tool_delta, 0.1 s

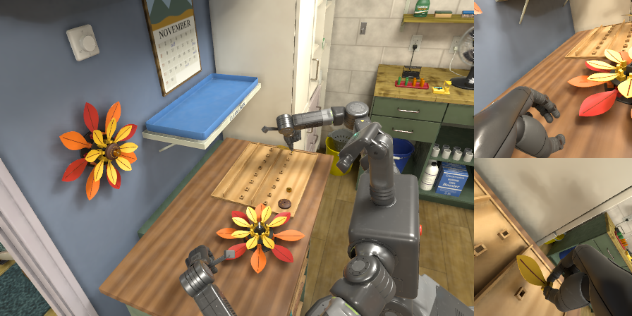R 223 846 1281, 21 98 -3, 26 -2 97, 0, tips 15 36 124, 16 56 125, 7 45 63, -10 42 57, -22 42 51. L -138 856 621, 23 93 30, 45 17 -88, 26, tips 15 -26 124, 24 -68 126, 6 -67 125, -10 -40 66, -21 -39 60. Base. Camera 920, -4 57 82, 100 6 0

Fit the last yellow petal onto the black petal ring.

R499453487495502472500t501511497i502489496m500500500r500500500l500500500 L500500500500500500501t500500500i500500500m500500500r500500500l500500500 B500500500
